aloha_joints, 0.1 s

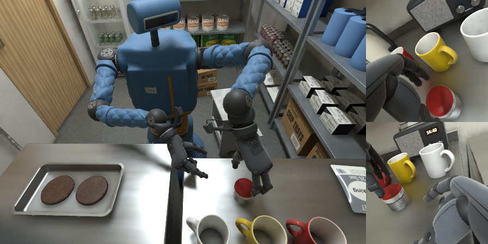R joints 89 -1 -72 75 -140 51 -74, 649 210 47, 3 82 -57, 99 -9 -6, 53, tips 17 -1 124, 28 93 125, 6 44 75, -13 40 66. L joints -46 146 57 71 85 -69 66, 725 330 96, 0 0 -100, -87 -50 0, 75, tips 17 -1 124, 28 -92 125, 6 -93 125, -13 -40 67. Torso joints 218. Camera 1009 182 600, -71 -6 -70, -4 100 -5
[-0.800, 2.550, 1.000, 1.236, 1.490, -1.200, 1.146, 0.78, 0.017, -0.001, 0.124, 0.028, -0.092, 0.125, 0.006, -0.093, 0.125, -0.013, -0.040, 0.067, 1.553, -0.012, -1.262, 1.316, -2.438, 0.884, -1.283, 0.55, 0.017, -0.001, 0.124, 0.028, 0.093, 0.125, 0.006, 0.044, 0.075, -0.013, 0.040, 0.066, 0.218]

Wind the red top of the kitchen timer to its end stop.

[-0.800, 2.550, 1.000, 1.236, 1.490, -1.200, 1.147, 0.78, 0.017, -0.001, 0.124, 0.027, -0.093, 0.125, 0.006, -0.092, 0.124, -0.013, -0.040, 0.067, 1.553, -0.012, -1.262, 1.316, -2.438, 0.884, -1.284, 0.55, 0.017, -0.001, 0.123, 0.028, 0.093, 0.125, 0.006, 0.044, 0.075, -0.013, 0.040, 0.066, 0.218]
